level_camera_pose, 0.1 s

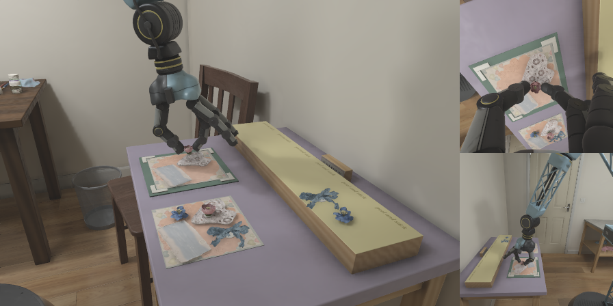R -98 314 738, 18 98 0, 98 -18 -3, 19, tips 0 -24 176, 30 111 168, 0 19 178, -30 111 167. Base. Camera 373, 0 42 91, 100 -1 0
R475579435518598500598482497019t500500500i500500500m500500500r500500500 B500500500

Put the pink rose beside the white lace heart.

R475580435518598500598482497005t500502499i500501499m500496499
